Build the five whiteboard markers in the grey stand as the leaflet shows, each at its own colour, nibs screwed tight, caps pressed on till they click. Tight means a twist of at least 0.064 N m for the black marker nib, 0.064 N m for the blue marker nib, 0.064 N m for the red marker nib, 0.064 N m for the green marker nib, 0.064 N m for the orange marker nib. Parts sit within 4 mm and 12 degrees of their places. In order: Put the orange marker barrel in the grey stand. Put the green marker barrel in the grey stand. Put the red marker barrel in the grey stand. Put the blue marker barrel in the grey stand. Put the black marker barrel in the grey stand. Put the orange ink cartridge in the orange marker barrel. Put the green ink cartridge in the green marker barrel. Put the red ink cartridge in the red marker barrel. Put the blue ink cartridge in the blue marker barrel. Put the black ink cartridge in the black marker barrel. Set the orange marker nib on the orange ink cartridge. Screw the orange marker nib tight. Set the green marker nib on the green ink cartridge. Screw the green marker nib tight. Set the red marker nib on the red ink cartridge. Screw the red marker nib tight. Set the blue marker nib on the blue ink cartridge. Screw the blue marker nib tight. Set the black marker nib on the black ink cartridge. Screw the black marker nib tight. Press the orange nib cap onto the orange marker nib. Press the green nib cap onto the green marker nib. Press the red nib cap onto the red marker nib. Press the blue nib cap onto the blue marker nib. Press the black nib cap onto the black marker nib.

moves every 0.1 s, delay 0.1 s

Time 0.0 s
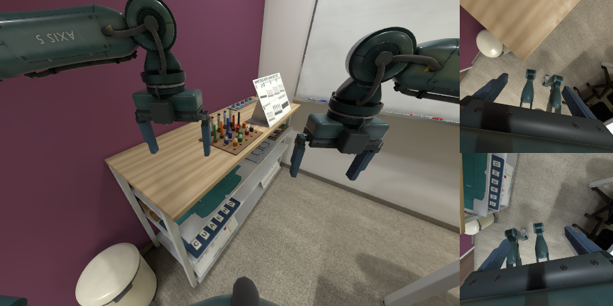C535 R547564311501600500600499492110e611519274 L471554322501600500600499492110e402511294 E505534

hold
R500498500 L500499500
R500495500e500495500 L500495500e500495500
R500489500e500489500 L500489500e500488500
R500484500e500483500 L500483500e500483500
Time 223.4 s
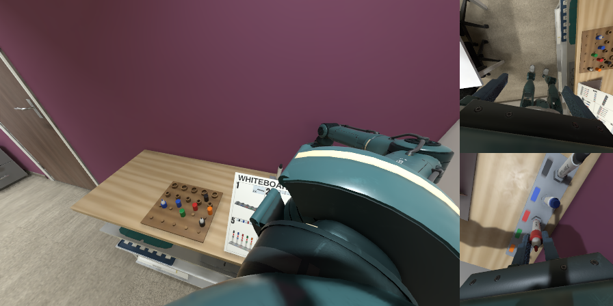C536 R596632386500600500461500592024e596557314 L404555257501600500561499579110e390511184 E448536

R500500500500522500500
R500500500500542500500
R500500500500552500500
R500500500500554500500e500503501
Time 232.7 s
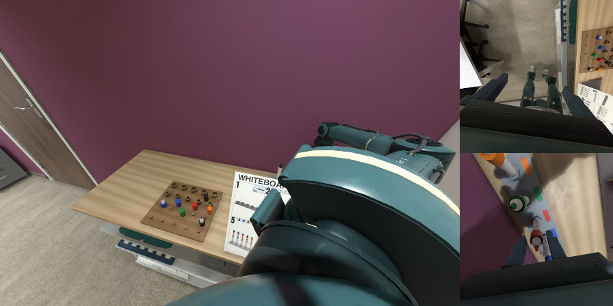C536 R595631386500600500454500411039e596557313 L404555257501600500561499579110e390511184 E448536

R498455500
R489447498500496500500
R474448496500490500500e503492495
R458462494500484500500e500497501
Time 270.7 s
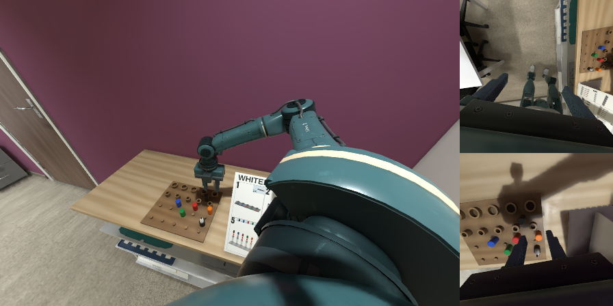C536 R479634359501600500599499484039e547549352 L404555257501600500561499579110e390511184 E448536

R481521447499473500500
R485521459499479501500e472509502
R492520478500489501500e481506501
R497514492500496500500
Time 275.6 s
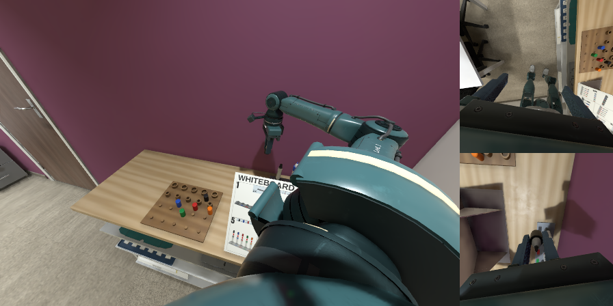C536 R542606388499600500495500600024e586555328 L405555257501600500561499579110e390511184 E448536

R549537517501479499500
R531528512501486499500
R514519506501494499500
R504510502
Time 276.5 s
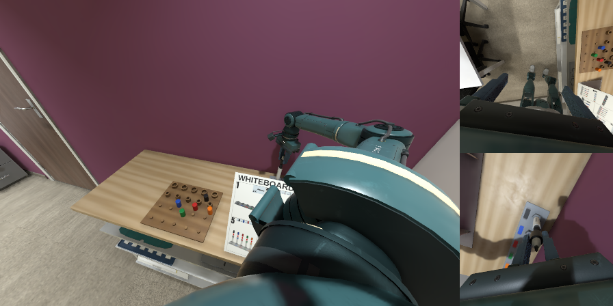C536 R562624396500600500465500594024e588555326 L404555257501600500561499579110e390511184 E448536

R498510500500497500500
R498513501
R499513501
R500510500
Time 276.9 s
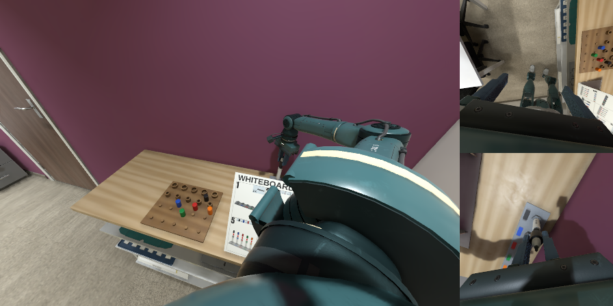C536 R562628396500600500462500593024e587554327 L404555257501600500561499579110e390511184 E448536

R500508500500504500500
R500504500500522501500e500503500
R500502500500542500500e500504500
R500502500500552500500
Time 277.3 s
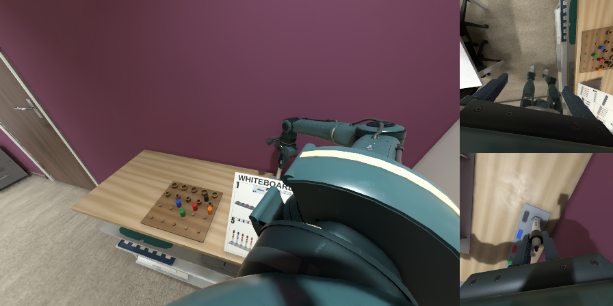C536 R562631396500600500475500597024e586554328 L404555257501600500561499579110e390511184 E448536

R500502500500554501500
R500502500500554501500
R500502500499554501500e500502499
R500502500499554500500
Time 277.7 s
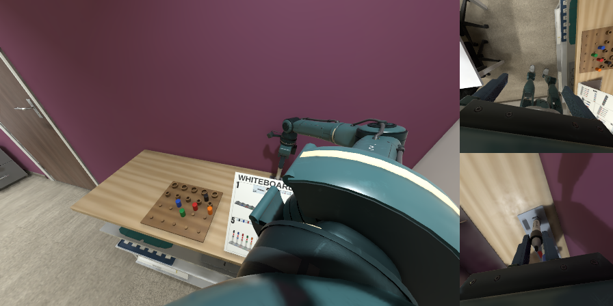C536 R562631396500600501551499586024e587554328 L404555257501600500561499579110e390511184 E448536

R500502500499554500500
R500502500499554501500
R500502500500554501500e501502499
R500502500500554501500
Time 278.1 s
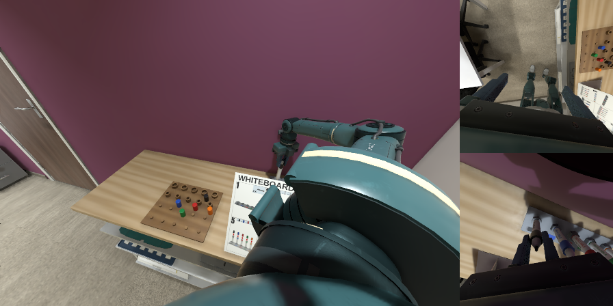C536 R562631396500600500597500523024e586554328 L405556257501600500561499579110e390511184 E448536

R500502500499554501500
R500502500499554501500e500501499
R500502499500554500500
R500502499500554501500
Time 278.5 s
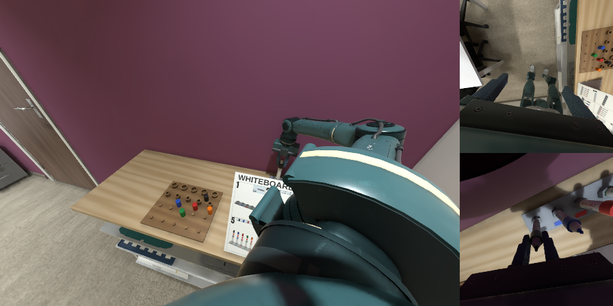C536 R562631396500600500584500446024e586555328 L405555257501600500561499579110e390511184 E448536

R500502499500554501500
R500502500499554501500e500501500
R500502500499554501500
R500502500499554500500
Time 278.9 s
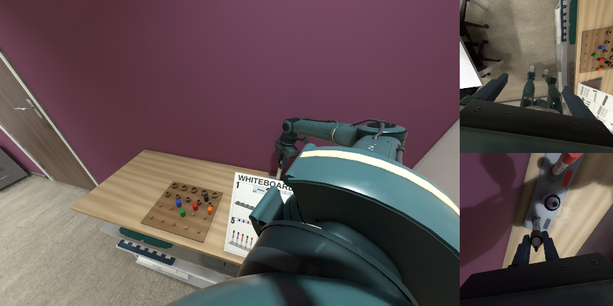C536 R562631396500600500520500402024e587554328 L404555257501600500561499579110e390511184 E448536

R500502500500550500500e500502500
R500502499500532500500
hold
R500502500
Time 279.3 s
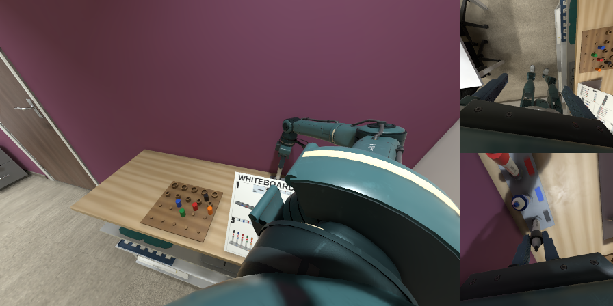C536 R562631396500600500456500410024e587555328 L404555257501600500561499579110e390511184 E448536

hold
R500502500500501500510
hold
R500502500500500501500
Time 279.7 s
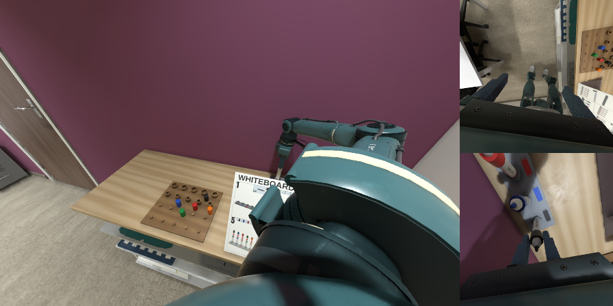C536 R562631396501600500453501412031e586555328 L404555257501600500561499579110e390511184 E448536

hold
R500499500500496500500
R500499500500478500500
R500500500500458500500
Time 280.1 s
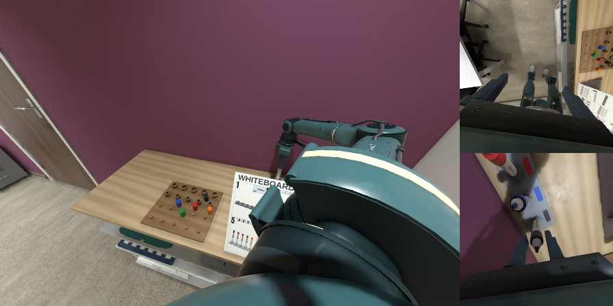C536 R562631396500600500459500409034e587555328 L404555257501600500561499579110e390511184 E448536

R500500500500448500500
R499500500501447500500e500502500
R500500500501447500500
R500500500501446500500
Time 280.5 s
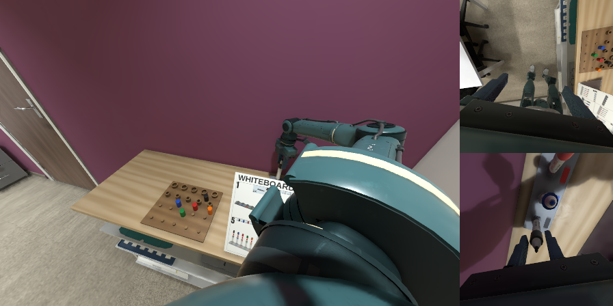C536 R562632396500600500524500403034e586555328 L405555257501600500561499579110e390511184 E448536

R500500500500446500500e500501499
R500499500500447499500
R500500500500447499500
R500500500500446500500
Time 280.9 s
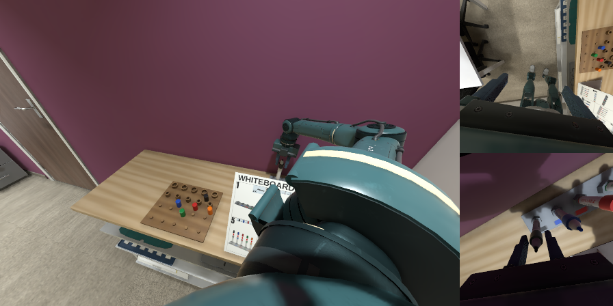C536 R562631396500600500591500459034e586555328 L404555257501600500561499579110e390511184 E448536

R500500500500446500500e500502500
R500500500501447500500
R500500500501447500500
R500499500500447500500
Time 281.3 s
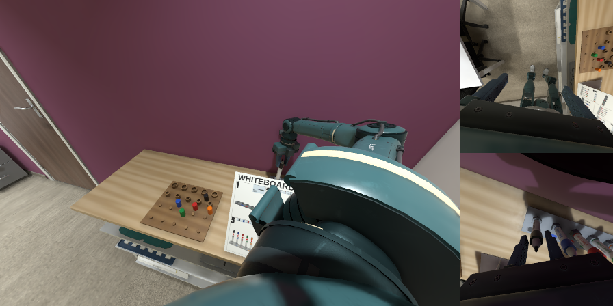C536 R562631396500600500596500527034e587555328 L404555257501600500561499579110e390511184 E448536

R500499500500447500500e500501499
R500500500500446500500
R500500500501446500500
R500500500501447500500
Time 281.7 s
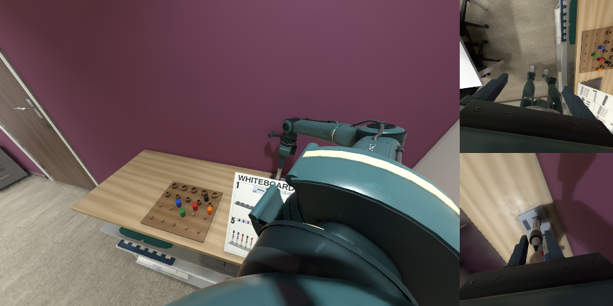C536 R562631396500600500538500593034e586555328 L405555257501600500561499579110e390511184 E448536

R500500500501447500500e500502501
R500500501500450500500
R500500500500469499500
R500500500500489499500
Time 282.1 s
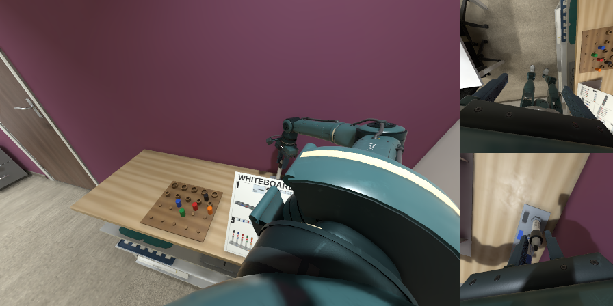C536 R562631396500600500466500594034e586554328 L404555257501600500561499579110e390511184 E448536

hold
R500500500500500500486
hold
hold
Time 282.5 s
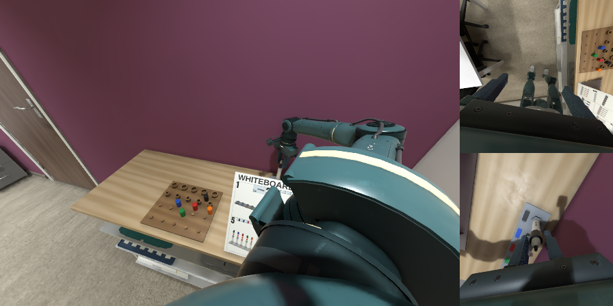C536 R562631396500600500462500592028e586554328 L404555257501600500561499579110e390511184 E448536

hold
R500500500500504500500
R500500500500523500495
R500500500500542500500e500502500
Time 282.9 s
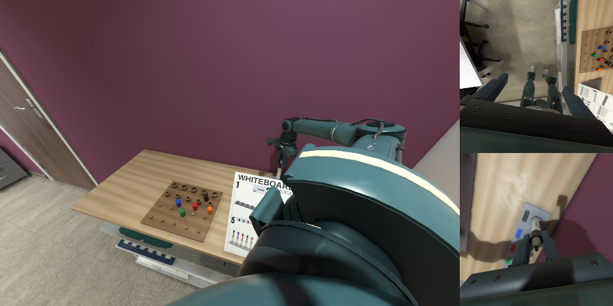C536 R562631396500600500468500595024e586554328 L404555257501600500561499579110e390511184 E448536

R500500500500551500500
R500500500500553501500
R500500500500554501500
R500500500499554500500e499502501
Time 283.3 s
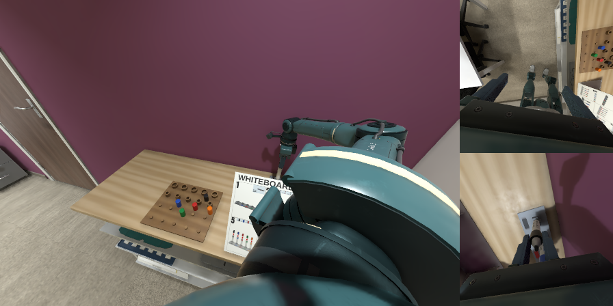C536 R562631396500600500542500591024e586554328 L404555257501600500561499579110e390511184 E448536

R499500500499553500500
R499500500500553501500
R500500500500553501500
R500501500499554501500e499502501
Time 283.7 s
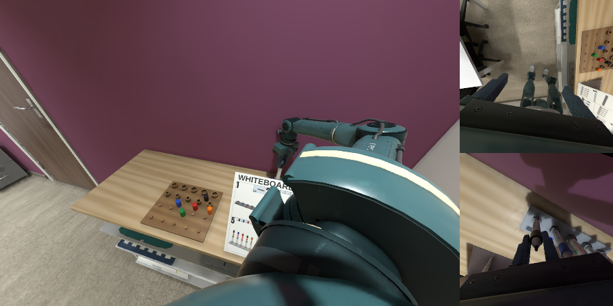C536 R562631396500600500594500533024e586554328 L404555257501600500561499579110e390511184 E448536

R499501500499554500500
R499501499500553500500
R500501499500553501500
R500501500500553501500e501503498
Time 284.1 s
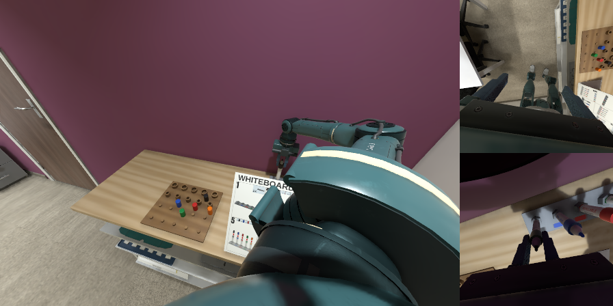C536 R562631396501600500589499455024e586554328 L404555257501600500561499579110e390511184 E448536

R500501500499554501500
R500501500500554501500
R500501500500553501500
R500501500500553500500e500501500
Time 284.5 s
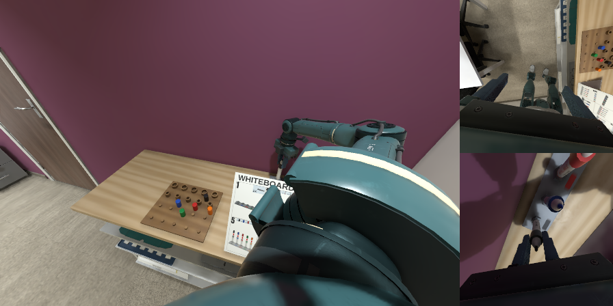C536 R562631396500600500529500404024e586555328 L404555257501600500561499579110e390511184 E448536

R500501501500553500500
R500501500500550500500
R500501500500532500500
hold
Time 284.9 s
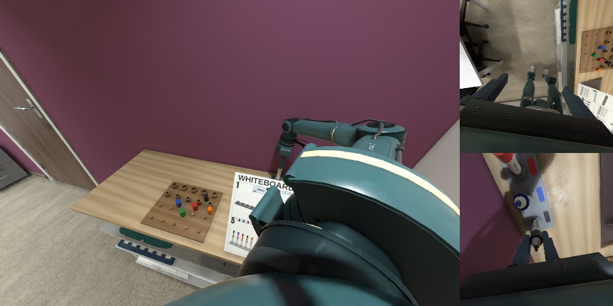C536 R562632396500600500457500410024e586554328 L404555257501600500561499579110e390511184 E448536

hold
hold
R500501500500500501510
hold
hold
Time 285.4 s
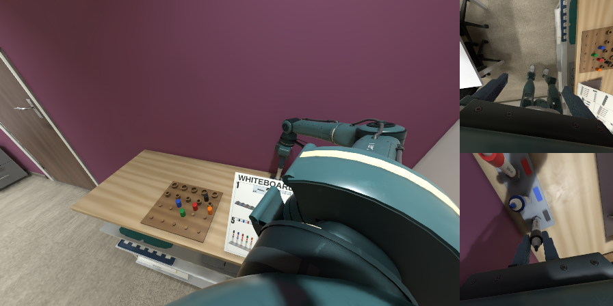C536 R562632396500600500453500412024e586554328 L404555257501600500561499579110e390511184 E448536

hold
R500499501500487500500
R500499501500466500500e499503501
R500500500500452500500
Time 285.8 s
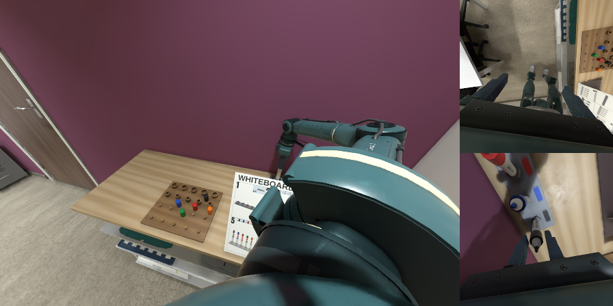C536 R562632396500600500455500411034e586554328 L404555257501600500561499579110e390511184 E448536

R500501499501448499500
R500500500501447500500
R500500500500446500500e500501499
R500500500500446500500
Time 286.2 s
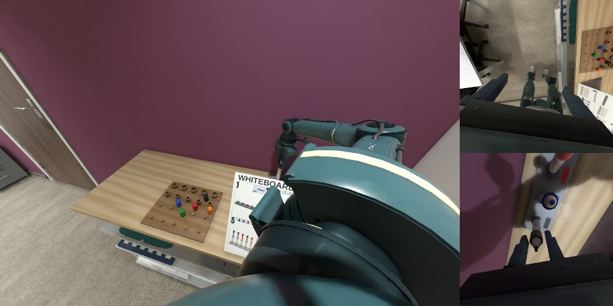C536 R562632396500600500533500406034e586554328 L404555257501600500561499579110e390511184 E448536

R500500500500447500500
R500500500501447500500
R500500500501446500500e501502498
R500500500500446500500
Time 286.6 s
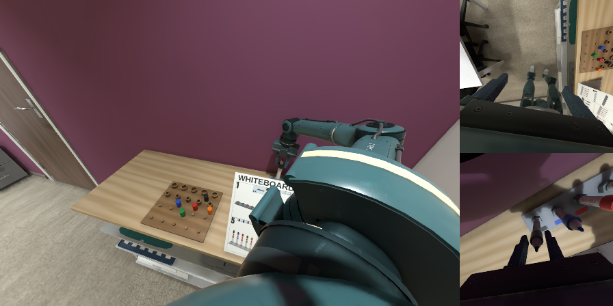C536 R562632396500600500591500459034e586554328 L404555257501600500561499579110e390511184 E448536

R500500500500447500500
R500500500501447499500
R500500500501447500500e501501499
R500500500500446500500
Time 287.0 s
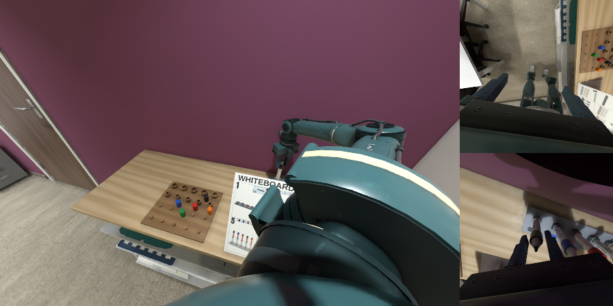C536 R562632396500600500596500527034e586555328 L404556257501600500561499579110e390511184 E448536

R500500500500446500500
R500499500501447500500e501502498
R500500500501447500500
R500500500500447500500
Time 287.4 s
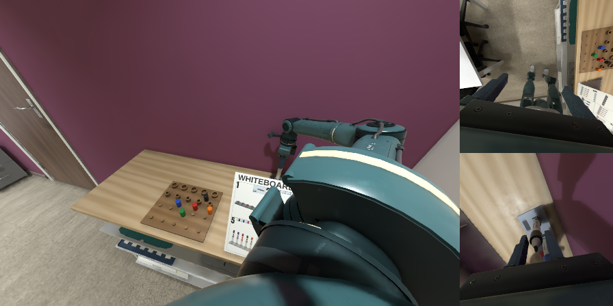C536 R562632396500600500538500592034e587555328 L405555257501600500561499579110e390511184 E448536

R500500500500447499500
R500500501501458500500e501502498
R500500500501480500500
R500500500500495500500
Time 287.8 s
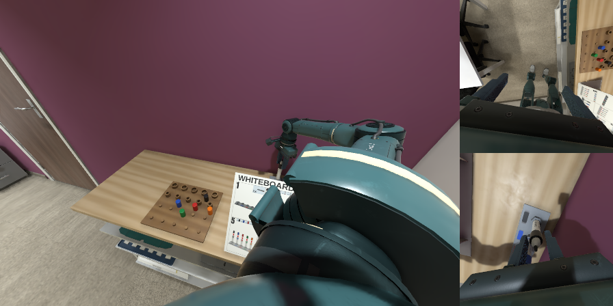C536 R562632396500600500466500594034e586555328 L405556257501600500561499579110e390511184 E448536

R500500500
R500500500500500500486
hold
hold
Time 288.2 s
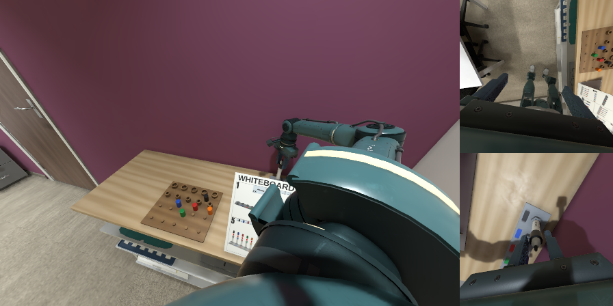C536 R562632396500600500462500592031e586555328 L404555257501600500561499579110e390511184 E448536

hold
hold
hold
R500500500500512500500
R500500500500534500500
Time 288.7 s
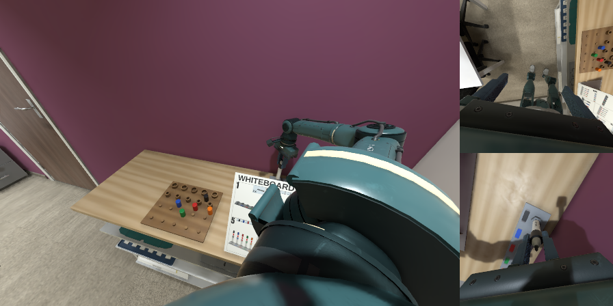C536 R562632396500600500464500593024e586555328 L404555257501600500561499579110e390511184 E448536

R500501500499548500500
R500501500499552500500e500501499
R500501500499553500500
R500501500499554500500
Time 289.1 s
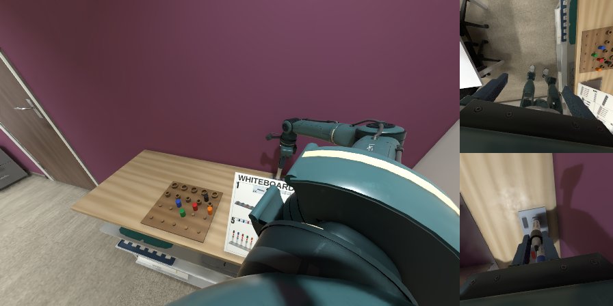C536 R562631396500600500532500595024e586555328 L404555257501600500561499579110e390511184 E448536

R500501500499554500500
R500501499500554501500e501502499
R500501500500553501500
R500501500500553501500
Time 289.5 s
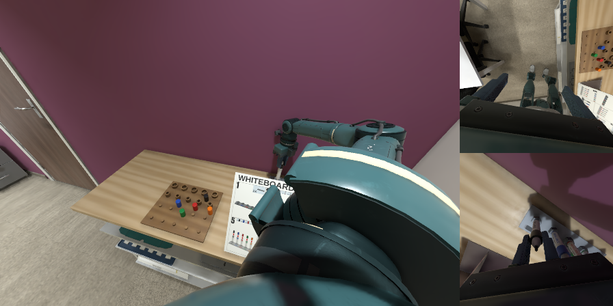C536 R562632396500600500591500542024e586555328 L405555257501600500561499579110e390511184 E448536

R499501500499554500500e500502499
R499501500499554500500
R500501500500553501500
R500501500500553501500
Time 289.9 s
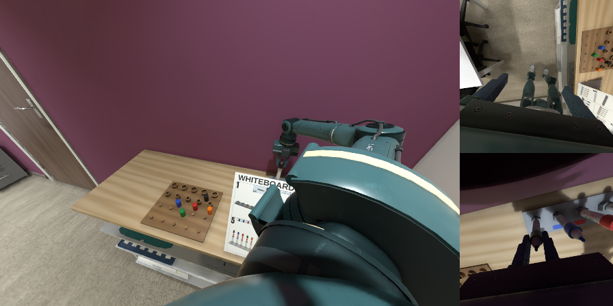C536 R562632396501600500593499464024e586555328 L404555257501600500561499579110e390511184 E448536

R500501500500554501500
R500501500500554500500e501502498
R500501500500553500500
R500501500500553501500
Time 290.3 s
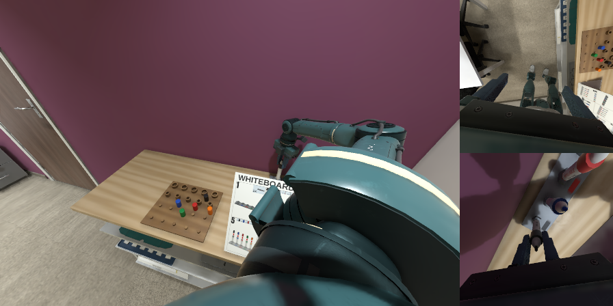C536 R562632396501600500539500408024e586555328 L404555257501600500561499579110e390511184 E448536

R500501500500553501500
R500501501499553500500e499502500
R500501501499542500500
R500501500500521500500
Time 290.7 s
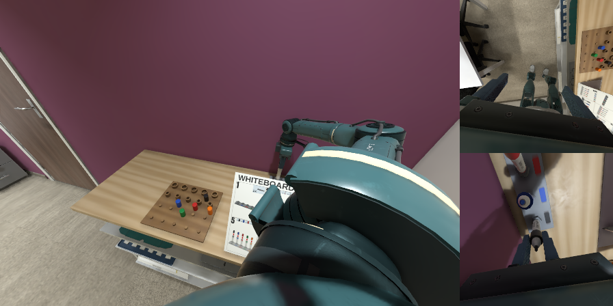C536 R562632396500600500471500404024e586555328 L404555257501600500561499579110e390511184 E448536

hold
R500501500
hold
R500501500500500500510
hold
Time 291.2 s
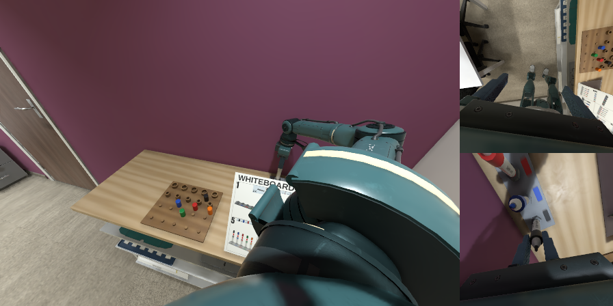C536 R562632396500600500453500412024e586555328 L404555257501600500561499579110e390511184 E448536

hold
hold
R500500500500487500500
R500500500500466500500
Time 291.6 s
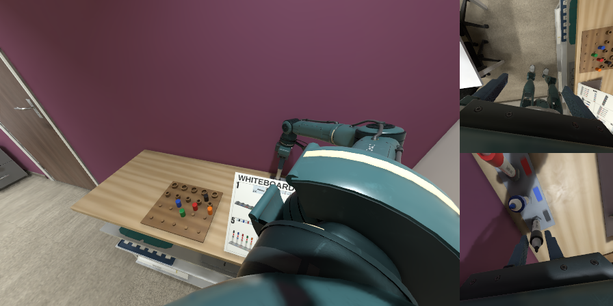C536 R562632396500600500453500412034e586555328 L404555257501600500561499579110e390511184 E448536

R499499501500452500500
R500499501500447500500e500501499
R500500500500446500500
R500501499500447500500
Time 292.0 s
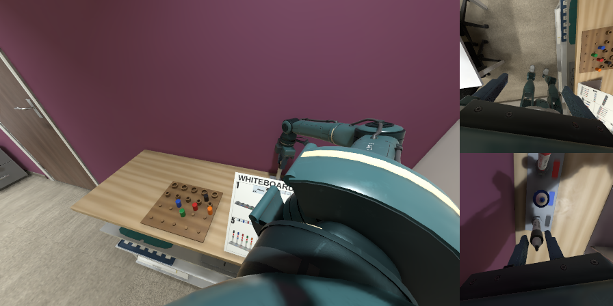C536 R562632396500600500514500401034e586555328 L404555257501600500561499579110e390511184 E448536

R500500500501447500500
R500500500501447500500e501502499
R500500500500447500500
R500500500500446500500
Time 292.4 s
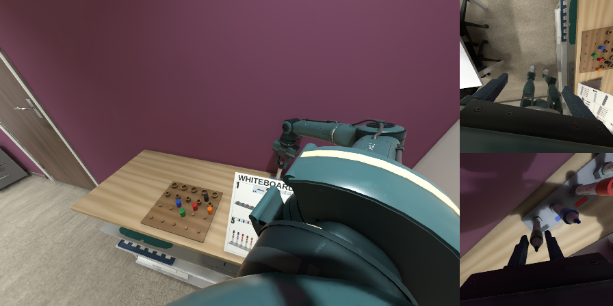C536 R562632396500600500581500441034e586555328 L404555257501600500561499579110e390511184 E448536

R500500500500446500500
R500500500500447500500e500502499
R500499500501447500500
R501500500501447500500
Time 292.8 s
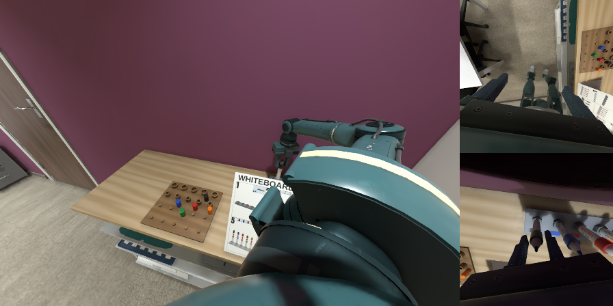C536 R562632396500600500598500518034e586555328 L404555257501600500561499579110e390511184 E448536

R500500500500446500500
R499500500500446499500e499500501
R500500500501447499500
R501500500501447500500
